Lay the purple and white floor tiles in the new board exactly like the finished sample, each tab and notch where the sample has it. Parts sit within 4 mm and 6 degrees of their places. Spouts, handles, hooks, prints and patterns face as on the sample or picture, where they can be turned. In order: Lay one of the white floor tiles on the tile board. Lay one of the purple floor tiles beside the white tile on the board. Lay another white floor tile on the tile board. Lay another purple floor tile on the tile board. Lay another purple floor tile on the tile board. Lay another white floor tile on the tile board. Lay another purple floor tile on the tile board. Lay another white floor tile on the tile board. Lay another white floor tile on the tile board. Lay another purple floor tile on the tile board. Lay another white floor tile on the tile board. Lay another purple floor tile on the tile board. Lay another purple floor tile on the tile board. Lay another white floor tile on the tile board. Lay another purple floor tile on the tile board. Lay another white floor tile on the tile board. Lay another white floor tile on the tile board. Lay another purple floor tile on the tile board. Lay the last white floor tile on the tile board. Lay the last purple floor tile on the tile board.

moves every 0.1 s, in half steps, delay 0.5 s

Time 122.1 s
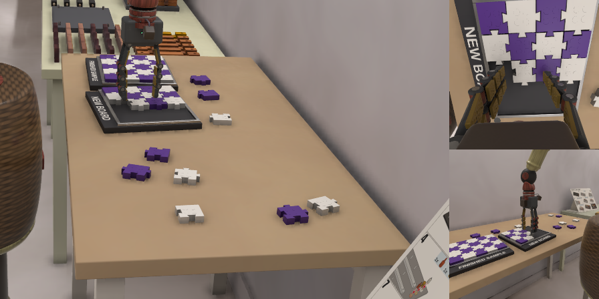C522 R457641690500600500595500532068e411485651

R528510378498520500500
R528518378498522498500
R528524380496520498500
R524530390496518500500
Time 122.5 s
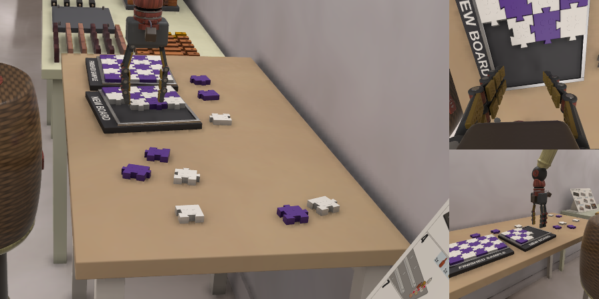C522 R462638670500600501598500520068e411482640

R521530406498516500500
R517524432498512498500
R509516458498506498500
R502506482
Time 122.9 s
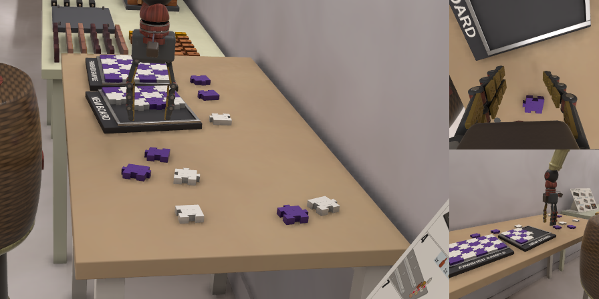C522 R468640643500600501600500505068e416483627

R498500494
hold
hold
hold
